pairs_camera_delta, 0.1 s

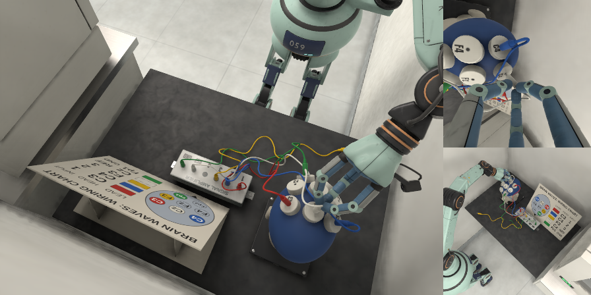R 190 102 524, -55 72 42, -51 10 -85, 5, tips 0 -18 147, 6 3 144, -7 2 144. Base. Camera 839, -1 -42 -91

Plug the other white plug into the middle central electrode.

position x=+0 y=+1 z=+3 rotation rx=+0.2 ry=+0.1 rz=-0.1 grip=-2 thumb thumb_x=+0 thumb_y=+0 thumb_z=+0 index index_x=-12 index_y=-4 index_z=-7 middle middle_x=+12 middle_y=-3 middle_z=-7 | base forward=+0 left=+0 turn_left=+0.0
